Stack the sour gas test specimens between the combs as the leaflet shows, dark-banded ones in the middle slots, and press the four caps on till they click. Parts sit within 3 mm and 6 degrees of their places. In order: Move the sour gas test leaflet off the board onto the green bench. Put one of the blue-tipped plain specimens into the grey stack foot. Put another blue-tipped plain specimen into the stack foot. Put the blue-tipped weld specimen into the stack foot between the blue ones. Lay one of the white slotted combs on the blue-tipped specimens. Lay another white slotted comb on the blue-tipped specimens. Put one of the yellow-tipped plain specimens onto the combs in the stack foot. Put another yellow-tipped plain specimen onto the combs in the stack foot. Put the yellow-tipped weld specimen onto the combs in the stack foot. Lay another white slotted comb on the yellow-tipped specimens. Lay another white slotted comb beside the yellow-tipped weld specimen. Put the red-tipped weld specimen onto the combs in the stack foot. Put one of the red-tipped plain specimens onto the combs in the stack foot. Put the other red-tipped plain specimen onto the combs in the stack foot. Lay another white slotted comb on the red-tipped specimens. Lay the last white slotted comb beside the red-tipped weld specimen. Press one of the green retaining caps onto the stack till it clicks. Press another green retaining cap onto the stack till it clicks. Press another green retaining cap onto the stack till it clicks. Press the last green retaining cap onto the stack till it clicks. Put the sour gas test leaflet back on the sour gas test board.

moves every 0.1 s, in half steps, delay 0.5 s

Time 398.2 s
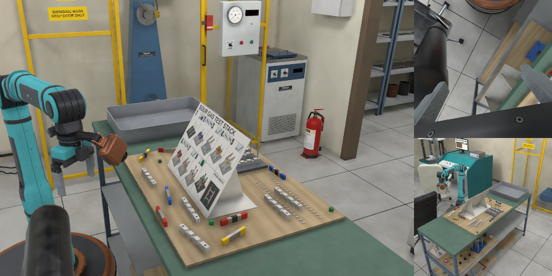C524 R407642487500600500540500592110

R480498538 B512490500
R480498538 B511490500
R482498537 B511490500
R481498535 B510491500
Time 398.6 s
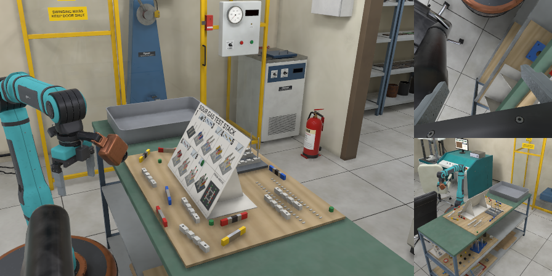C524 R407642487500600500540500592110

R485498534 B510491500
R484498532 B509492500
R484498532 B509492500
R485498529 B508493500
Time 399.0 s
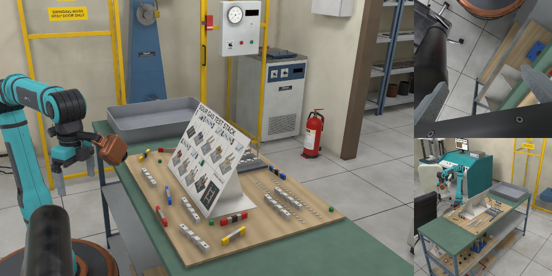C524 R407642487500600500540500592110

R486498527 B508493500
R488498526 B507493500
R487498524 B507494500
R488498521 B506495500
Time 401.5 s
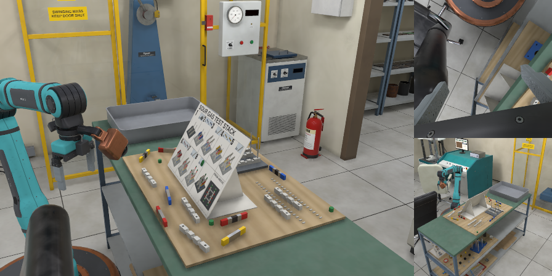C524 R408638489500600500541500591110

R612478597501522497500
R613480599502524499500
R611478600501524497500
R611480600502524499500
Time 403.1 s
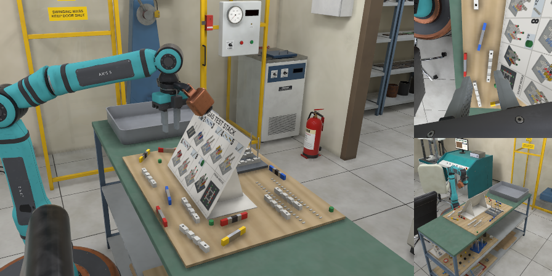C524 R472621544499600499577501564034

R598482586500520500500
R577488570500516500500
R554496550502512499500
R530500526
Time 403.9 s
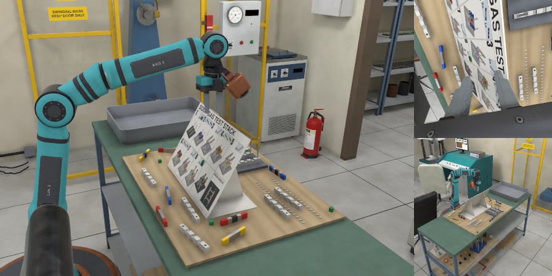C524 R506616573499600499590501543034

hold
hold
hold
R495496498
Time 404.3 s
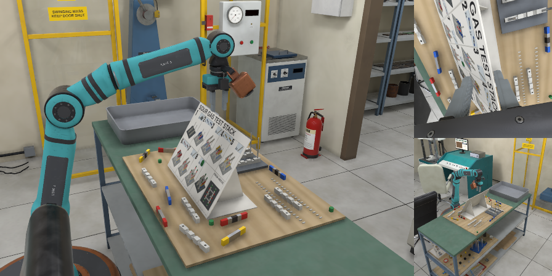C524 R510616576500600500591500541034

hold
hold
R495496498
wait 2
R502518495499502498500
R507540492
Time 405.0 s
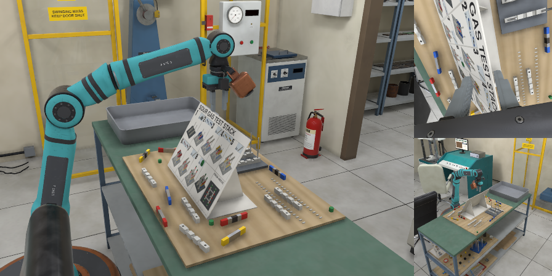C524 R510616576500600500591500541034

R507562492
R504572494500502500500
R497572495
R491564495
R477536489
R461506483
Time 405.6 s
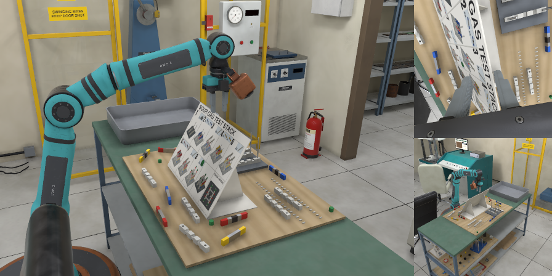C524 R510618576500600500592500540034

R445482477
R432470473
R426466469
R423466468
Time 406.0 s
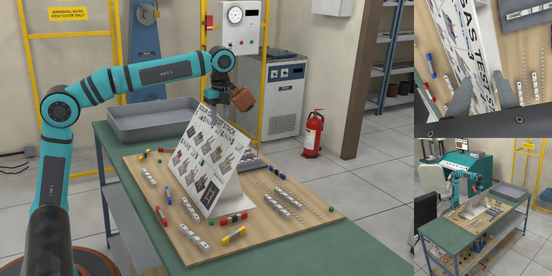C524 R511630575500600500592500539034

R423468468
R420472467
R420476467
R420478467
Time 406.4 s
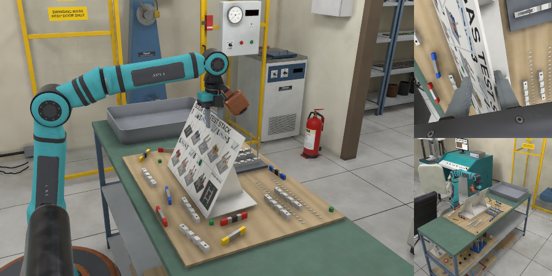C524 R504630572500600500592500539034

R426482469
R436486473
R454490482
hold
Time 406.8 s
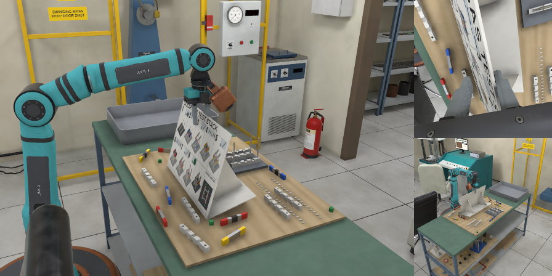C524 R493625567500600500592500539034

hold
R495498498
R497498499500500500466
hold
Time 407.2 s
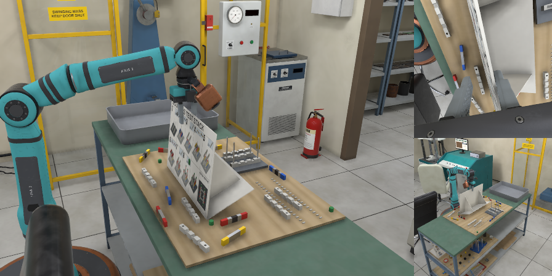C524 R481623562500600500592500539034

hold
hold
R497494499
R497474499
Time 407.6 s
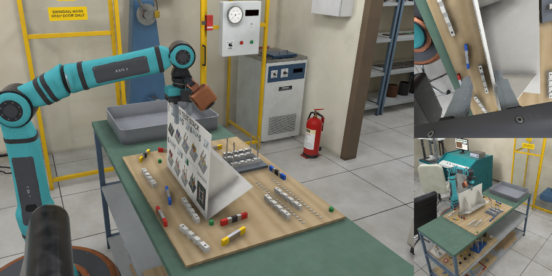C524 R479622561500600500592500539034

R496450497
R501426493500498500500
R508414483500494500500
R522426463498488501500
R541448441497480504500
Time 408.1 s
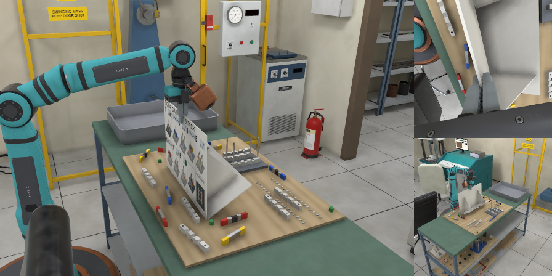C524 R479622561500600500592500539003

R559472415494472507500
R574486394493464508500
R585496380492460511500
R590498376492456511500
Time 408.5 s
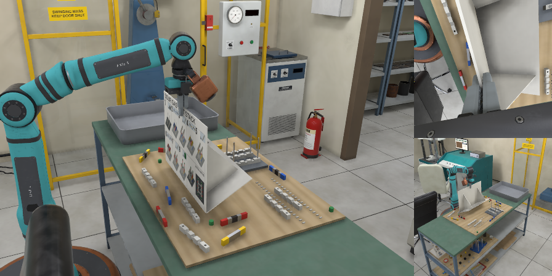C524 R479614560499600500592501540003

R592500372492454511500
R593502374489454510500
R593502374488452508500
R592504377486452509500
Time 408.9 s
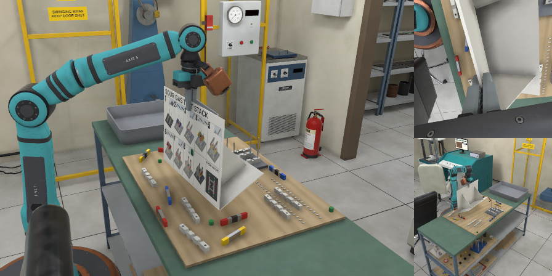C524 R487607550496600497585505552003

R589504380486450509500
R587504384486450509500
R583506390486450507500
R578506393486452507500
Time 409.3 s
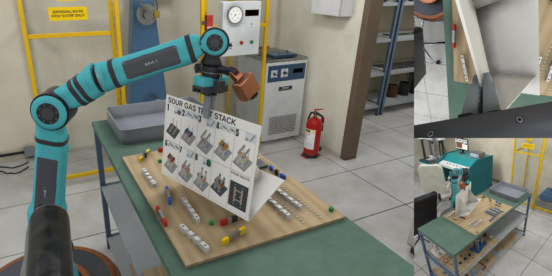C524 R502608530491599491569513571003

R572506395485452505500
R568506397485452505500
R563508399486452502500
R559508401485452501500
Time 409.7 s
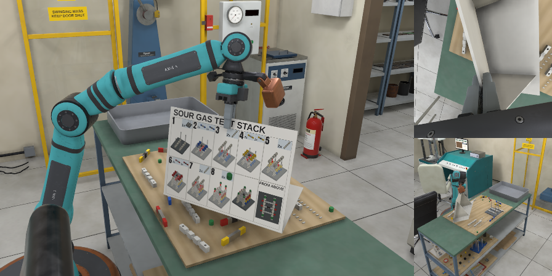C524 R517609512490598481547522586003

R553508402485452501500
R550510404484452499500
R542510403484452499500
R539510404484454499500
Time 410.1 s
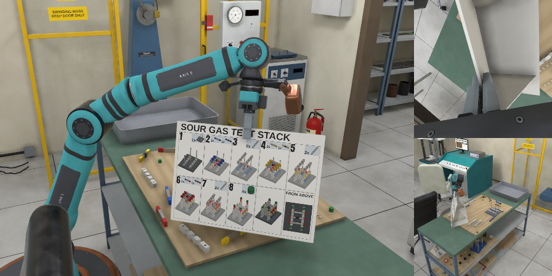C524 R529610495494595471522530593003

R534510404484454499500
R531514406485456496500
R525524417486462498500
R518536434488470497500
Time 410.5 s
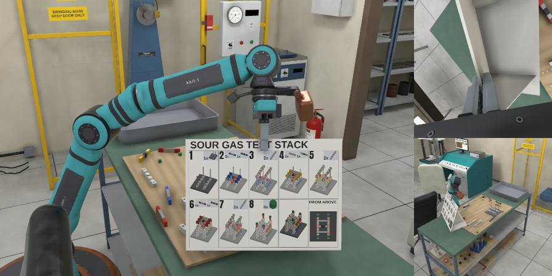C524 R539612480502593463497537593003

R511558457491480500500
R507574477495488498500
R500576491
R497568499
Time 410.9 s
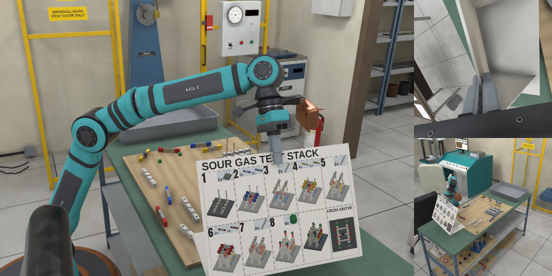C524 R545615465514589457475545586003

R496546502
R496524502
hold
hold
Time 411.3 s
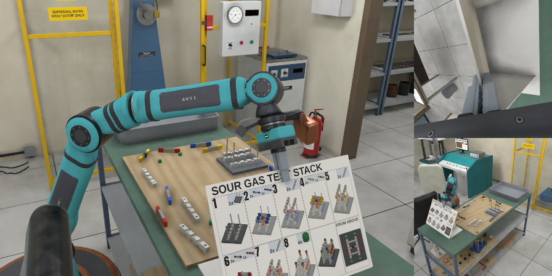C524 R548623456521587455464550579003

hold
hold
hold
R498496501
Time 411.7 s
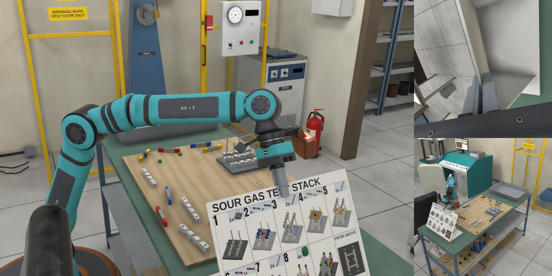C524 R548632456521587455463550579003

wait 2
R498498501
R498502501
R498504501
R498508501
R498508501
R498510501
R497496499
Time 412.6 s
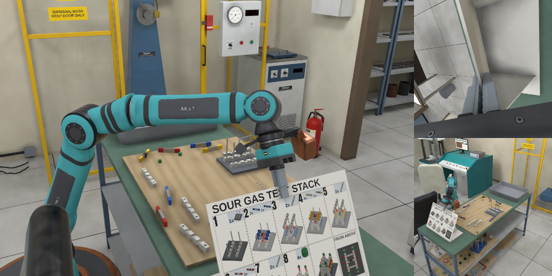C524 R548633456521587455463550579003

hold
hold
hold
hold
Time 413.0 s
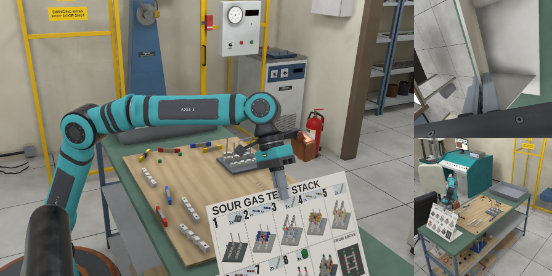C524 R548634456521587455463550578003

hold
R498498501500500500531
hold
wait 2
R496496502
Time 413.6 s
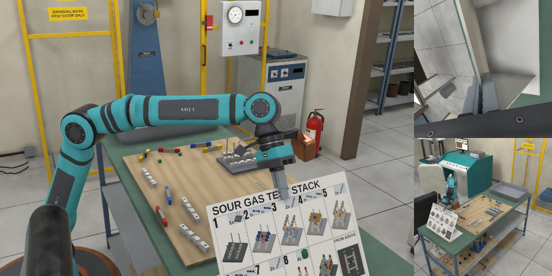C524 R548634456521587455463550578003

R494480510
R488462521
R485446529
R484442532
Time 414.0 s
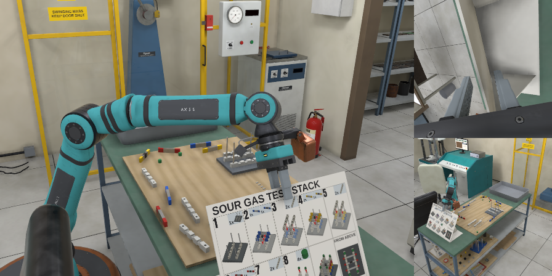C524 R548634456521587455463550578034

R481452531501498502500
R475472532501494506500
R459496544502486510500
R441520561503476516500
R423536581505468520500
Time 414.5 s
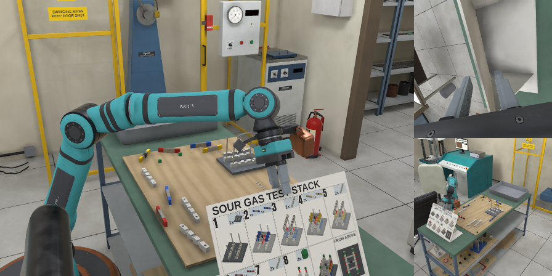C524 R547630459521587455463550578034

R413546592507462523500
R407552599509460524500
R404556601509460524500
R403556603511458524500
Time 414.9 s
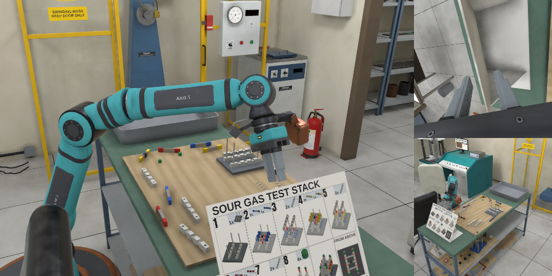C524 R544625464520587456460549578034

R403556603511458524500
R402556602513458523500
R402556602512458521500
R400556602512456521500
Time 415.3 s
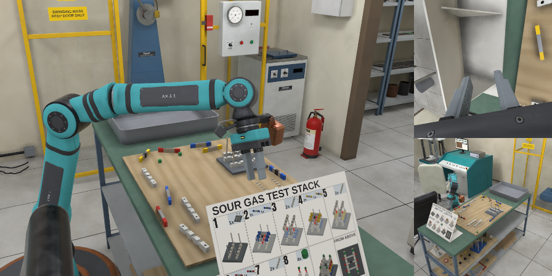C524 R532631477518590461441542569034

R401554604514456520500
R401554604513456518500
R403554603513456518500
R403554603514456516500
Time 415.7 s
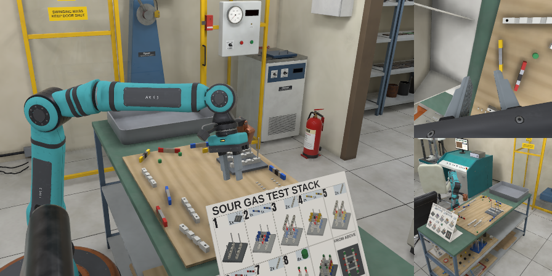C524 R517641493515594469422530555034

R403554603514456516500
R403554603516456515500
R403554603516454515500
R403556603518454514500
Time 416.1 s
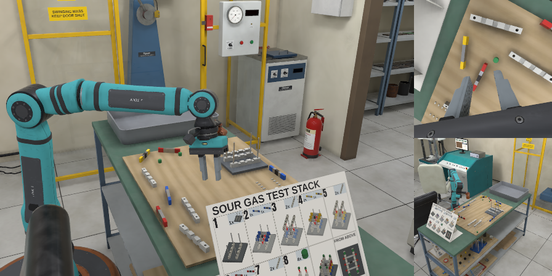C524 R502650509511597478409518536034

R404554601517454512500
R413552592516460510500
R426550577512466507500
R447550556510476506500
